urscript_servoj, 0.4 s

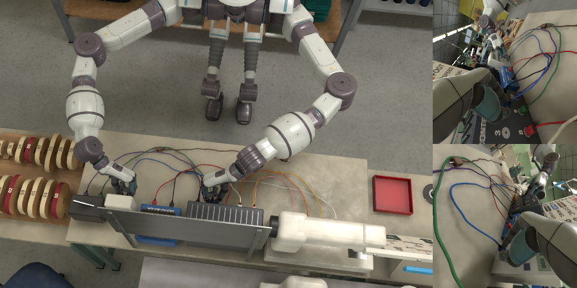R joints 125 53 -91 70 131 -51 -100, 954 -337 53, 55 9 -83, -2 100 9, 1, tips 21 43 153, 24 74 155, 9 56 79. L joints 134 33 -96 81 102 -38 -48, 950 11 126, 52 -3 -85, -10 99 -10, 1, tips 21 -43 153, 25 -73 154, 9 -55 78. Torso joints 273. Base. Camera 1466 73 1757, -42 -4 -91, -13 99 1
servoj([2.1880, 0.9168, -1.5892, 1.2196, 2.2890, -0.8852, -1.7380]) # right
rq_move(253) # right
set_thumb([0.021, 0.043, 0.153]) # right
set_index([0.024, 0.074, 0.155]) # right
set_middle([0.009, 0.056, 0.079]) # right
servoj([2.3475, 0.5681, -1.6790, 1.4125, 1.7862, -0.6614, -0.8365]) # left
rq_move(252) # left
set_thumb([0.021, -0.043, 0.153]) # left
set_index([0.025, -0.073, 0.154]) # left
set_middle([0.009, -0.055, 0.078]) # left
set_torso([0.273])
set_base([0.000, 0.000, 0.0000])

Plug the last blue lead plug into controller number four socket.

servoj([2.1861, 0.9126, -1.5883, 1.2124, 2.2904, -0.8848, -1.7415]) # right
rq_move(255) # right
set_thumb([0.023, 0.063, 0.147]) # right
set_index([0.028, 0.054, 0.148]) # right
servoj([2.3450, 0.5658, -1.6778, 1.4071, 1.7877, -0.6610, -0.8412]) # left
rq_move(255) # left
set_thumb([0.023, -0.061, 0.147]) # left
set_index([0.027, -0.055, 0.148]) # left
set_middle([0.009, -0.055, 0.079]) # left
